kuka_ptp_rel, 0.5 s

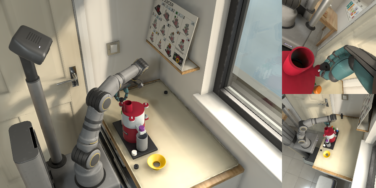R joints -30 20 0 76 29 108 -127, 335 238 254, 0 -1 -100, -94 35 0, 20, tips 14 23 104, 18 56 106, 4 55 105. Torso joints 495. Base. Camera -70 -818 1177, 35 70 -62, 90 -45 0

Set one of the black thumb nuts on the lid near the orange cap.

PTP_REL {A1 -0.11, A2 0.41, A3 0.08, A4 1.45, A5 -0.85, A6 -1.69, A7 -0.58}
GRIP(5.1)
